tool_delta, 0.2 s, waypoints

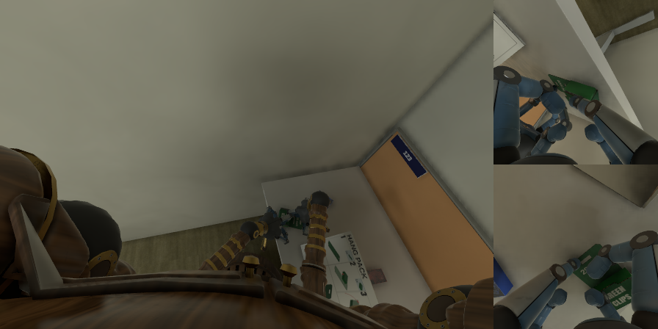R 315 1070 299, 0 100 0, -98 0 21, 16, tips 0 -1 180, 34 0 132, 0 34 132, -34 0 132. L 195 1050 271, 65 70 29, -64 72 -28, 10, tips 0 -4 176, 34 0 132, 0 -34 132, -34 0 132. Base. Camera 1089, 0 85 52, 100 0 0

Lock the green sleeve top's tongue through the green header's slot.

R501502502499500500499t500500499i500500500m500499501r500500500 L501507504499500500529t500529512i500500501m500500500r501500500 B500500500
